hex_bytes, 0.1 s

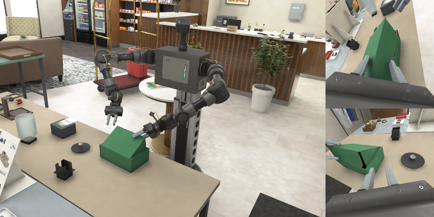R -284 769 1490, -5 47 -88, -100 0 6, 29. L -104 766 1324, -84 54 3, 42 62 66, 56. Base. Camera 904, 2 40 92, 100 -5 0

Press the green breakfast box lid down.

800800800800800800BB67FC7F580083B800843830800800800
